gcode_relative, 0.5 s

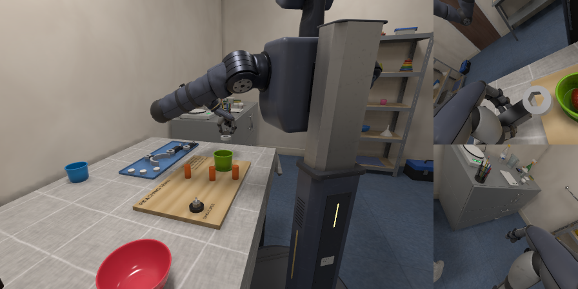R 530 -279 1058, 0 0 -100, 100 0 0, 96, tips 15 -12 123, 23 106 124, 6 106 125, -10 40 66, -21 39 59. L 422 177 882, 0 0 -100, 25 97 0, 23, tips 15 -25 124, 24 -63 126, 6 -64 125, -10 -43 56, -22 -42 51. Base. Camera -614 443 1185, 93 -19 -32, -21 -98 -2

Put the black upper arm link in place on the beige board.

T2 G91 G1 X-22.5 Y-25.1 Z4.7 A-0.1 B0.0 C-13.6 S8.2
T2 M100 (thumb) 1.3 -1.0 -0.1
